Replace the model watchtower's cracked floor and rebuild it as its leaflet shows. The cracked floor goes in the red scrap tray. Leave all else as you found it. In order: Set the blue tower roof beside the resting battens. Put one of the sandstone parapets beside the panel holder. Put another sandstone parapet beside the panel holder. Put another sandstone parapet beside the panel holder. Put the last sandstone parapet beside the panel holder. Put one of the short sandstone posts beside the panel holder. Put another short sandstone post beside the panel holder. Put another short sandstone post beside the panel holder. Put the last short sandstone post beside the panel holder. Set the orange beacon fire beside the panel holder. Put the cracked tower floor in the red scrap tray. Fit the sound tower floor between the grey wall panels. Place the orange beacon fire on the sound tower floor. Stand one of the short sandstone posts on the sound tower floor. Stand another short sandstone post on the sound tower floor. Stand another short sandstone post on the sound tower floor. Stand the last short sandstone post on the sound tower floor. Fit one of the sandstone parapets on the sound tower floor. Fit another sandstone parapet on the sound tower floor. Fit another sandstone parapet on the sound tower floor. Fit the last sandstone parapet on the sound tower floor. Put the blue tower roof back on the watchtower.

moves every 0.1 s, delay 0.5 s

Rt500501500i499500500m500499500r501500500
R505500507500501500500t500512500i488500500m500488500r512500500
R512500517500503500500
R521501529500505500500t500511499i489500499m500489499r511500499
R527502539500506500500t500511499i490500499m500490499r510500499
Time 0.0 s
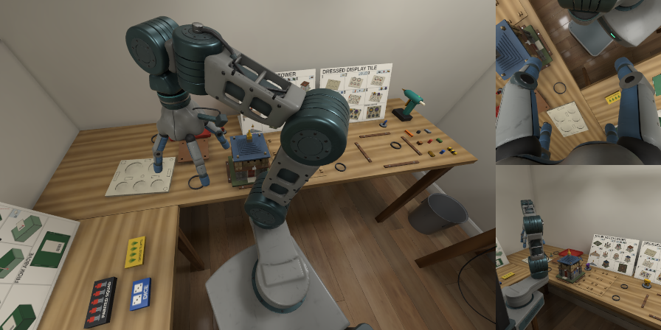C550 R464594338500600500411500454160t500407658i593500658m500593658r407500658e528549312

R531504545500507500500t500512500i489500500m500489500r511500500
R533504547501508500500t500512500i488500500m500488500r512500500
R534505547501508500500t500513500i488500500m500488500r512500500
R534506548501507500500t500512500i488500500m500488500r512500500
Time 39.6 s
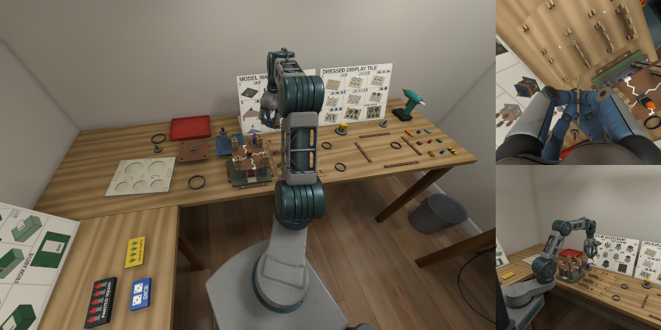C550 R528637429500600499408500461007t500487657i512500657m500512657r487500656e532563358

R506533506501483499500
R503528503500488500500
R501520501500493500500
R500511500501497500500
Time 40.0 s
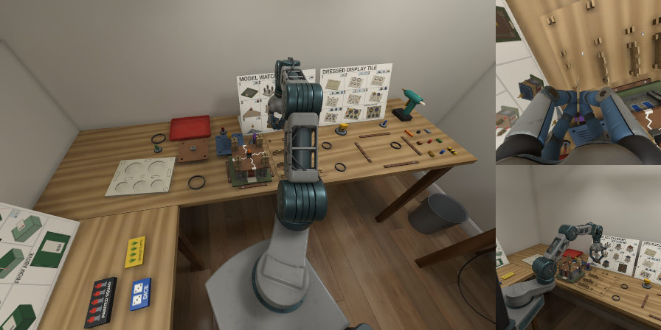C550 R537648438500600499422499437007t500487657i512500657m500512657r487500656e536572367

R500504500501499500500
hold
hold
hold
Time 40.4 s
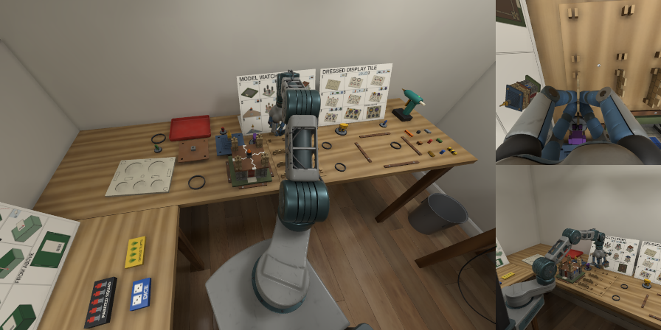C550 R540661441500600499440499420007t500487657i512500657m500512657r487500656e538579371

hold
hold
R500505500
R500509500
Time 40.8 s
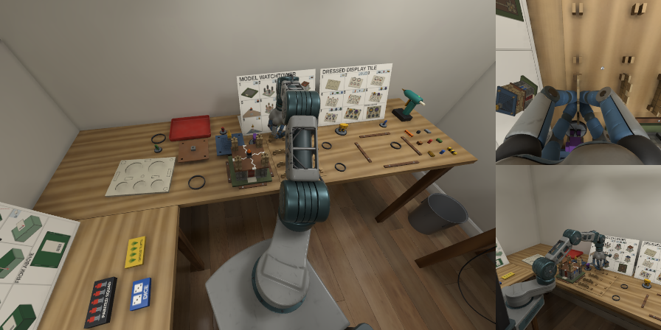C550 R540664441500600500442500418007t500487657i512500657m500512657r487500656e538579371

R500510500
R500508500
R500508500
R500508500
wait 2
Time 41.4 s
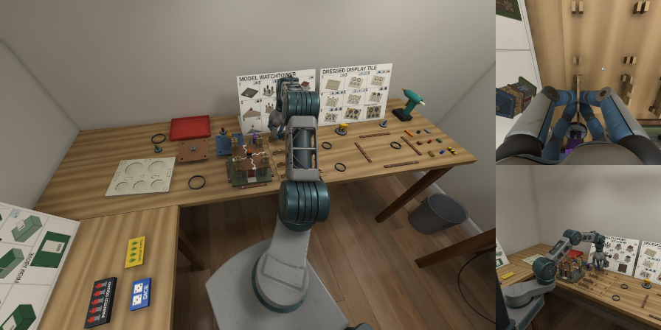C550 R540666441500600500442500418007t500487657i512500657m500512657r487500656e538580372

hold
Rt500504498i493500496m500493497r506500497
R500501500t500501500i501500500m500499500r499500500
Rt500498500i502500500m500502500r498500500
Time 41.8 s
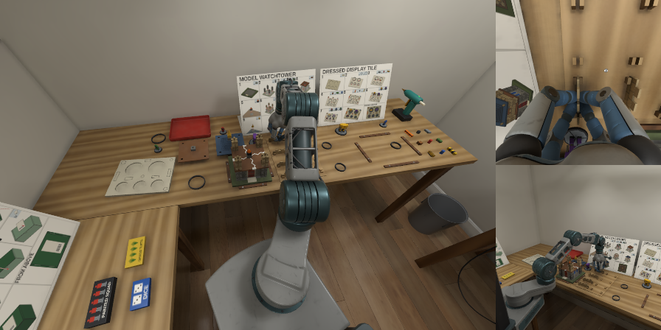C550 R540670441500600500442500418007t500487657i512500657m500512657r487500656e538581372

Rt500496500i504500500m500504500r496500500
Rt500492500i509500500m500509499r493500500
Rt500492500i509500499m500509499r492500500
Rt500496500i506500500m500506500r496500501
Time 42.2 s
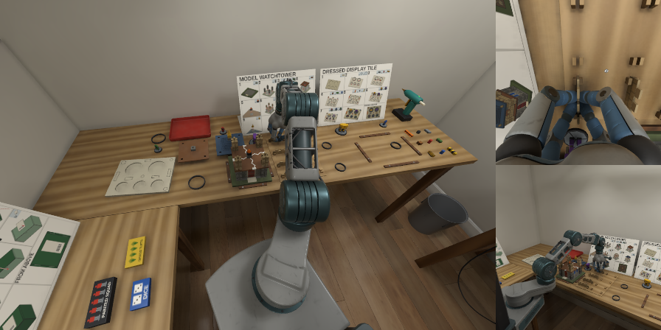C550 R540670441500600500442500419007t500486657i513500657m500513657r486500657e538581372

Ri502500500m500502500
hold
hold
R500490500
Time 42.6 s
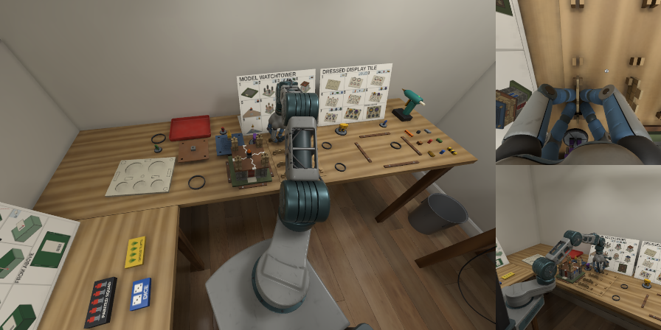C550 R540670441500600500442500418020t500480657i519500657m500519657r481500657e538582373

R499479499t500494500i506500500m500506500r494500500
R496470496500504500500
R493466492500509500500
R487464484500515500500
R482463477500518500500e495473476
R478464473499519500500r499500500
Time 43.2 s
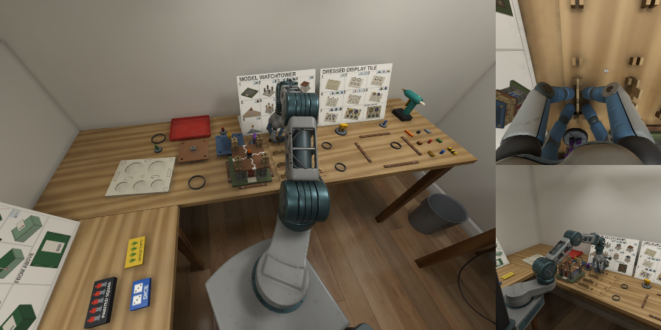C550 R540669441500600500442500419026t500478657i523500657m500522657r478500658e538581372

R477467472499520500500
R475469471499520500500
R475469470499520500500
R475470469499520501500
